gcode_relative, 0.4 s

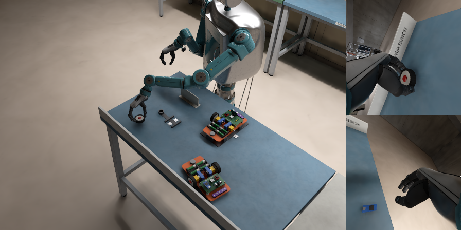R 390 -90 122, 7 6 -100, 89 -45 3, 21, tips 15 29 124, 24 65 125, 6 65 125. L 666 262 42, -6 34 -94, -98 -18 0, 51, tips 15 -14 124, 24 -80 125, 5 -81 125. Base. Camera 896 1642 1389, -21 -69 -69, -95 30 0

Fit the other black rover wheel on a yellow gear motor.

T1 G91 G1 X0.0 Y0.0 Z0.0 A0.0 B0.0 C0.0 S21.5
T2 G91 G1 X-3.2 Y1.8 Z0.6 A-0.9 B0.3 C0.5 S36.4
